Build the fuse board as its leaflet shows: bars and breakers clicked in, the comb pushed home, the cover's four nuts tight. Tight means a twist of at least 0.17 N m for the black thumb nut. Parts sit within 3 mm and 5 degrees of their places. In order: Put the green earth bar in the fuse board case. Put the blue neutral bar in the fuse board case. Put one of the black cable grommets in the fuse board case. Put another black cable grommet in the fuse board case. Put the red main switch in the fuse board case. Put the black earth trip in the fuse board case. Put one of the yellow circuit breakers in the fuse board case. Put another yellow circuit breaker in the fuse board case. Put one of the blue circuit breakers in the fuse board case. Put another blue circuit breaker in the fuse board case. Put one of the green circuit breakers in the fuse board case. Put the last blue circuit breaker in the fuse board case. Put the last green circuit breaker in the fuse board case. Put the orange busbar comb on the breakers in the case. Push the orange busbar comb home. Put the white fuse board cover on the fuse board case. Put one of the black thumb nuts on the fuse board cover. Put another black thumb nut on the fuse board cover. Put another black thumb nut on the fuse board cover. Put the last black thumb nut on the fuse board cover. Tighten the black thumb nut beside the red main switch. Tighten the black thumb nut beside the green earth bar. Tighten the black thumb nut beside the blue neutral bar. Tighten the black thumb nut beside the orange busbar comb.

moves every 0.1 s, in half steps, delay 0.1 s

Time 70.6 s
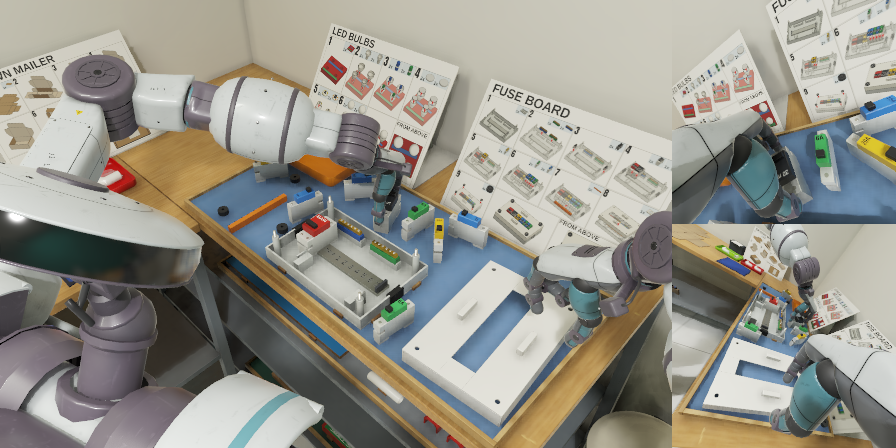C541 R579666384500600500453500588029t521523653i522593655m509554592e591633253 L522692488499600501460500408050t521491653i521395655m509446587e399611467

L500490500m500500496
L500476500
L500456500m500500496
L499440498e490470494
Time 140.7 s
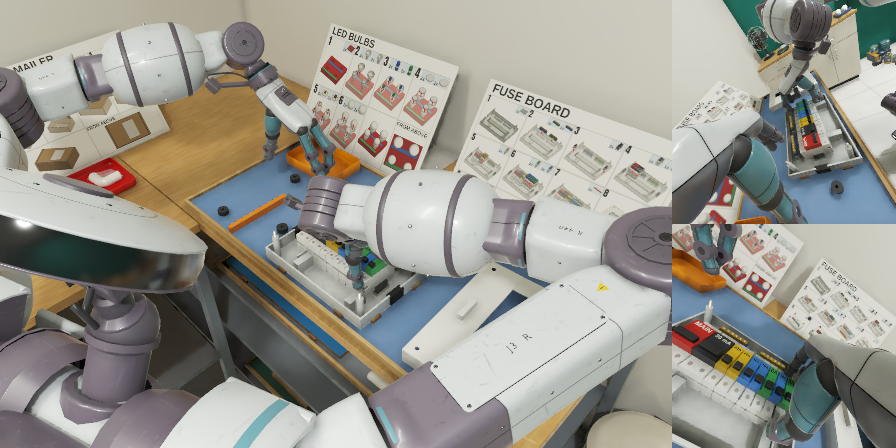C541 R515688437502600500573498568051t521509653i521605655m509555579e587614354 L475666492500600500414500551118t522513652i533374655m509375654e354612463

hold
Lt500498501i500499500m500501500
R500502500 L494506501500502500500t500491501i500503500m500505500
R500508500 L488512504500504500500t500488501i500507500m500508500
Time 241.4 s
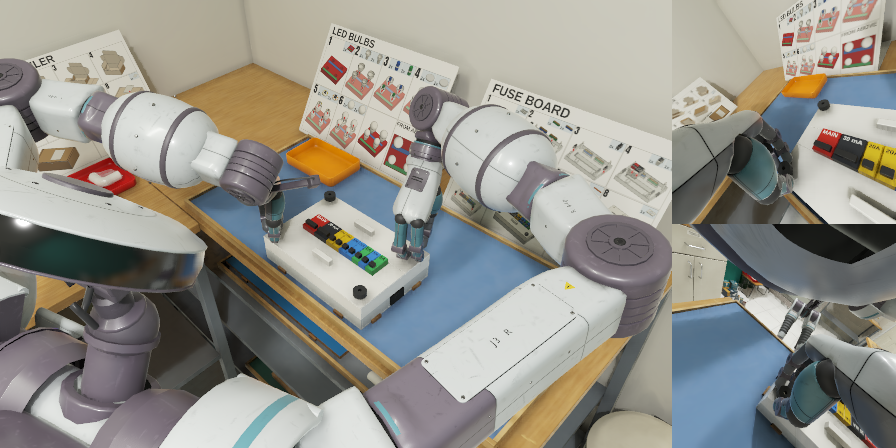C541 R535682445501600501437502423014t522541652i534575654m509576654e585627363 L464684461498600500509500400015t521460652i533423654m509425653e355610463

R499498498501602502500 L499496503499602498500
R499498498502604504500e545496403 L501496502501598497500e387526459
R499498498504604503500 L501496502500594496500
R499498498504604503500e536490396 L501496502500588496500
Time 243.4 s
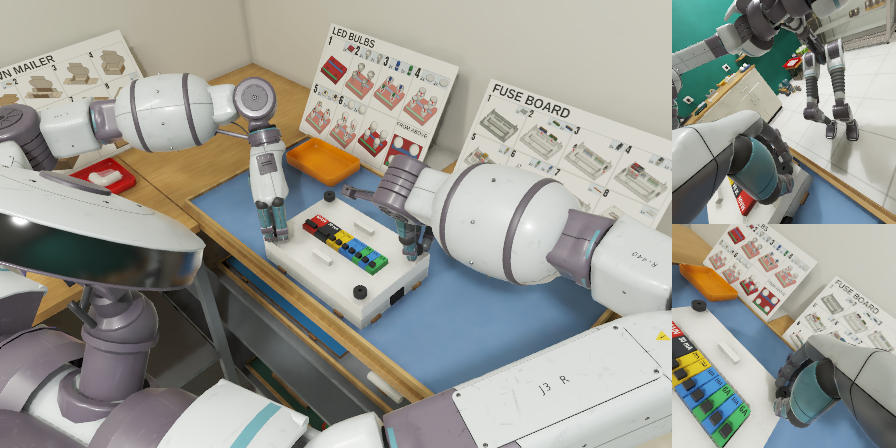C541 R534682444499600501556500583015t522540653i534575654m509575653e594608334 L464684462502600500482500598015t521460652i534423654m509425653e355630466

R502500499496604497500 L499500498503604505500e598478515
R502502499496590497500t500510497i499496499m500496499 L500500500503588505500t501491498i499505499m500503499e575458506
R502502499495552496500t500502500i500499500m500499500 L500500500503550505500t500498500i500501500m500501500e547452500
R501500497495502496500t501500500i500501500m500501500 L499500498503502505500t500501500i500499500m500499500e509456495
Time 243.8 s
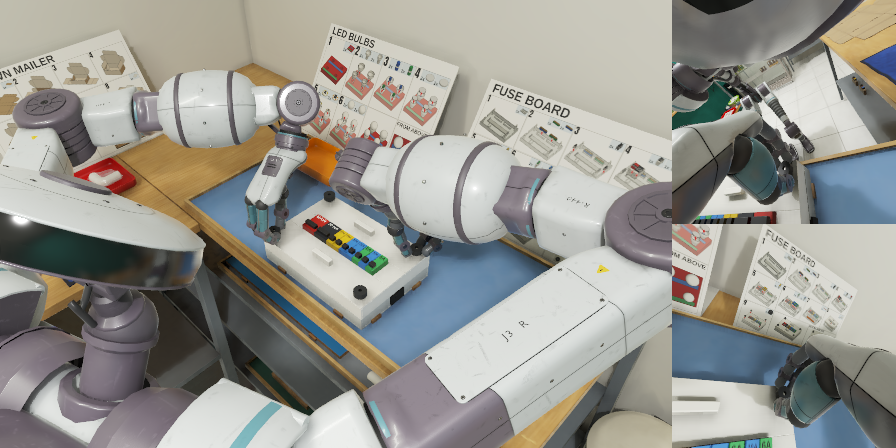C541 R534682445499600502597500525015t522539653i534574654m509575653e585604354 L464684462502600499551500586016t521460652i534423654m509425653e373624469

R501500497496448497500t501500500i500502500 L497500499502448504500e470476493
R501500497497412499500m500501500 L498498501503412501500t500500499i500499500m500498500
R503498496497400499500t499500500i500502500m500502500e548518397 L498496501502398499500t500501500i500499500
R503498496498398501500t499497499i500504500m500505500 L498496501499394498500t500504500i500496500m500496500
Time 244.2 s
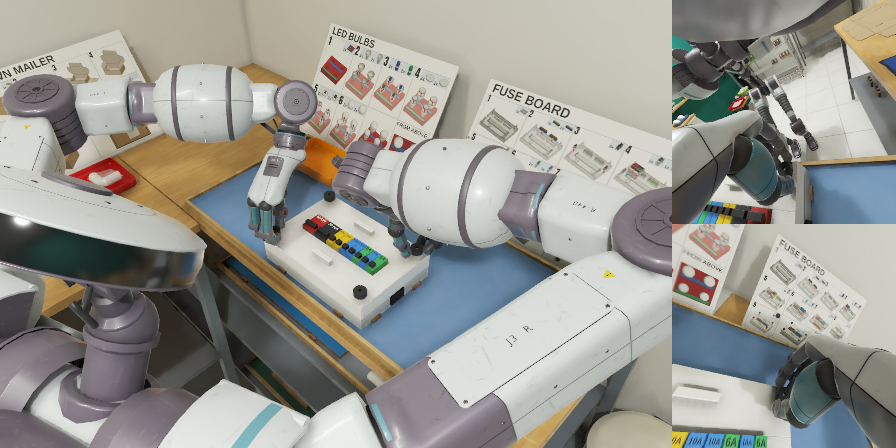C541 R534682445501600500581499559019t523537653i534576654m509576654e590606343 L464684462500600501517499599020t521462652i534421654m509423653e364619467

R504498498501400502500t498493499i500507500m500509500e538528395 L497496499499394498500t501507500i500494500m500493500
R504500498501406502500t499493500i500507501 L497498499499396498500t501506500m500493501
R504500498501414502500t499496501 L497496499500398496500t500503501
R504502500501422502500m500501501e515522445 L497500499500400496500t500501501m500498501e403484460
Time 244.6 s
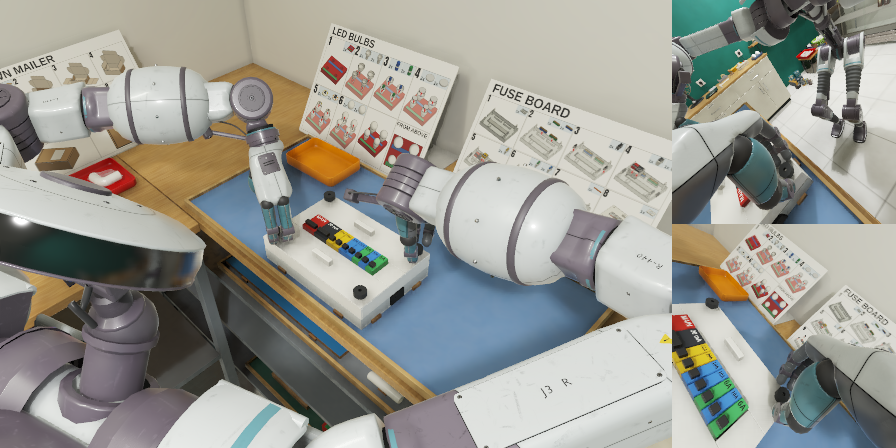C541 R535682445502600500531499595032t522531653i534583654m509585654e596609329 L464684462498600501451498587032t521468652i534416654m509417653e349619463

R503502501500428504500t500501500 L497500499500408496500
R502502499500434504500t500501500 L497498499500414496500i500499500
R502502499499436503500 L500500500500422496500e447472467
R502504499499436503500 L500500500501430497500
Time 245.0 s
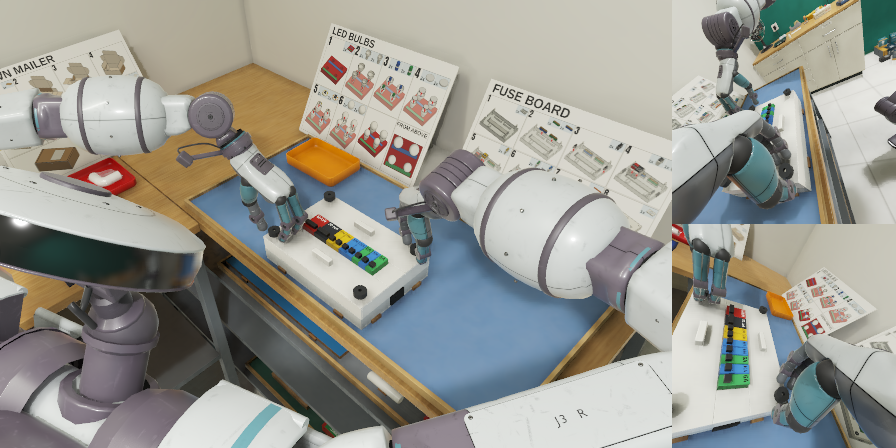C541 R535682445502600501473499596035t521530653i534585655m509586655e598614320 L464684462499600501404498529034t521470653i534415654m509415654e330614453

R500502500499434503500e506546512 L498498501501434497500
R500502500498432501500 L497500499501436497500e479500486
R500502500498428501500 L500500500502438499500m500499500e486532498
R498502501498424501500 L498502501502438499500e491540505
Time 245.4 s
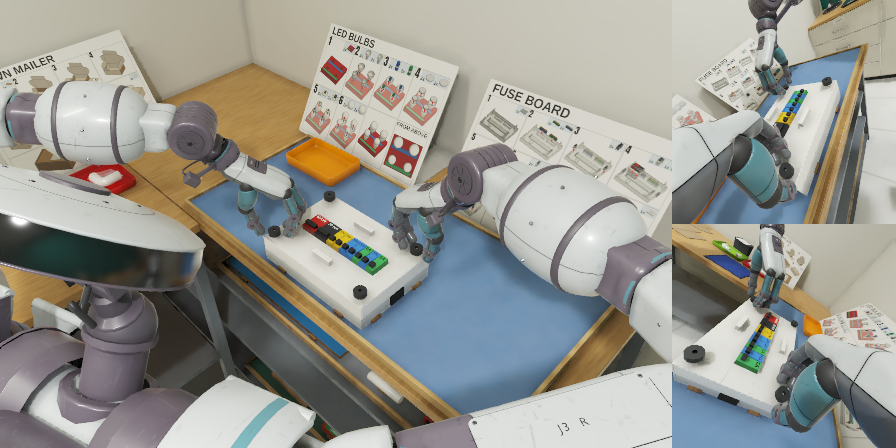C541 R535682444502600502431500572034t521530653i534585655m509586655e599623325 L464684462499600500402499482034t521469653i534414654m509415654e326613451

R499500503496416502500 L499500503502434499500e505536511
R501502502496406502500 L500500500502428499500
R499502503496398502500 L502500499503422501500
R498502501496396502500t500501500i500498500m500499500e465514603 L502498499503416501500t500499500i500499500
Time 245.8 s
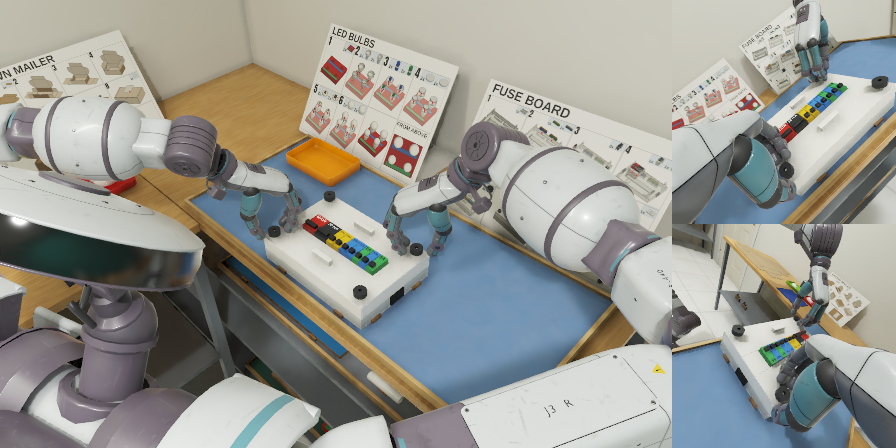C541 R535682445502600502403501526034t521530653i534585655m509586655e597627335 L463684462499600499418499442035t521470653i534414654m509414654e327617453

R498502501497394499500t500505500i500495500m500495500 L501500497503408501500t500496500i500503500m500504500
R498500501497394499500t500508500i500494500m500492500e454498602 L501500497503402501500t500492500i500506500m500507500
R498502501496396500500t500510500i500494500m500494500 L501500497504398503500t500490500i500509500m500510500
R498504501496398497500t500505500i500494500m500494500e454488585 L502500499504396503500t500496500i500509500m500504500e632476538
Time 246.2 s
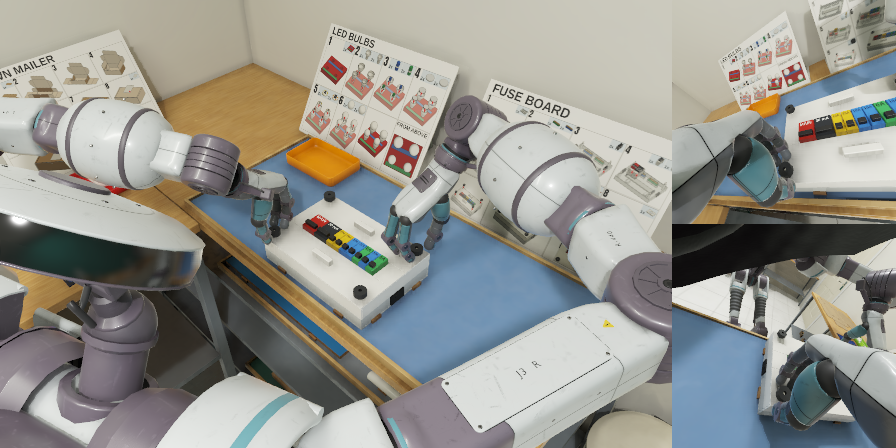C541 R535682445500600503417501444022t522537653i534580655m509579655e587629360 L463684462500600499480499402024t521464653i534419654m509419654e349613462

R498504501496426497500t500501500i500495500m500499500e465480559 L504502498504426503500t500501500i500504500m500505500
R497504499496466497500t500504498i499498499m500497498 L503500501505466504500t501496499i499500500m500501500
R499504498497490499500t500511496i499496498m500495497 Lt502488497i499501499m500504498
Rt501518494i499493497m500493496 Lt503482495i499505498m499506497
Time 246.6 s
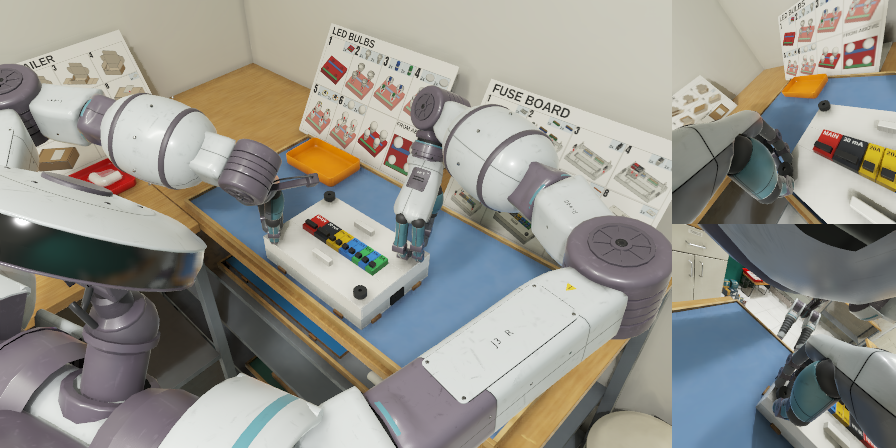C541 R535682445500600502448501415017t522539653i534576655m509576654e582627367 L463684461499600500523500403018t521462653i534423655m509424654e361611465

R500502500498500501500m500494498 L503500501501502502500t502483495i499507498
R498500501500530500500i499494498m499493498 L501498502500530500500t503483495m500506498
R498500501500570500500e529500451 L499498503500570500500i499507498m500506498e416508480
R499500498501596502500 L499496503500594500500i499507498
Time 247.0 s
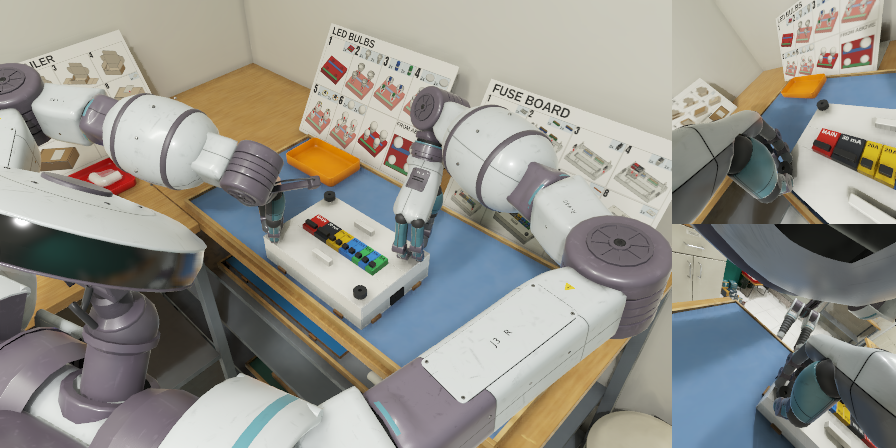C541 R535682445501600501435501424014t522541652i534575654m509576654e585627363 L463684461498600500508500400014t521459653i533423654m509426653e354612463

R500500500501602502500e545500412 L500496504499602498500t502484495e378522459
R500500500501604502500 L502498504499600498500
R498498501504604503500e542494398 L502498504500594496500
R498500501504602503500 L502498504500586496500e426526466
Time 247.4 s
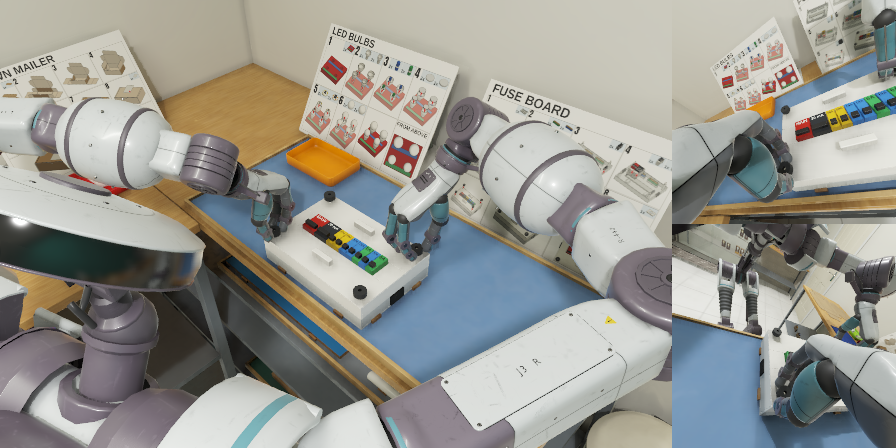C541 R535682445502600500401502489014t522541652i534575654m508576654e594626344 L463684462497600501440498420014t521459653i534423654m509426654e333617455

R500500500504600503500 L502498504498580496500
R500500500504594503500 L504498503498574496500
R501500502504586503500e515474429 L503498501498568496500e481510489
R501500502504576503500t499516495 L503500501499566498500
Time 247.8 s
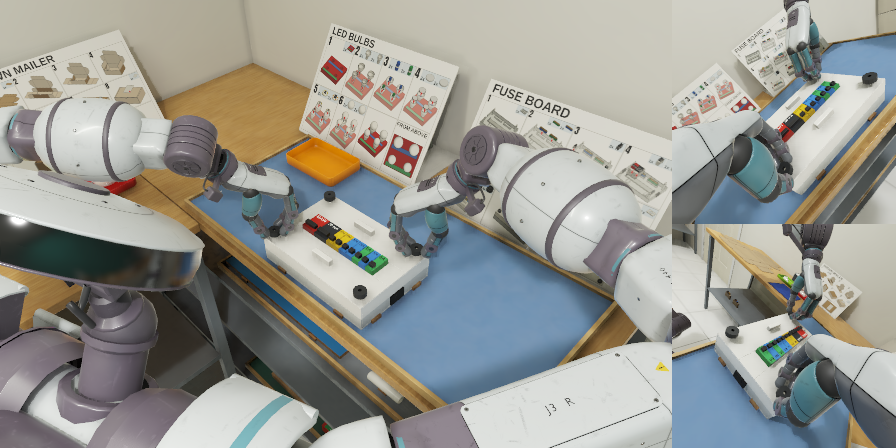C541 R535682444501600500418501557014t523540653i534575654m508575654e598621327 L463684462498600502406499466014t521460653i534424654m509426654e325620452

R502500504503570501500 L502498499497566499500
R502500504503566501500e500468473 L504498498497570499500e515530517
R504500503502566499500 L504500498498572501500
R504500503502566499500 L504500498498578501500
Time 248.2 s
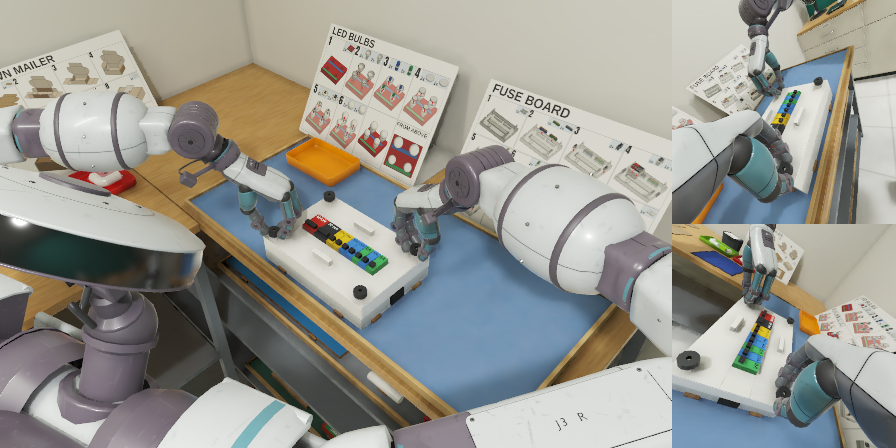C541 R535682444500600500451500587014t522540653i534575654m508575654e598616321 L463684462499600502400499509014t521460653i534424654m509426654e326623453

R505500504502566499500 L504498498498584501500
R506500504502570499500 L504498498498588501500
R505500502501574497500 L504500500499594503500e585516539
R505500502499580498500 L504500498499598503500
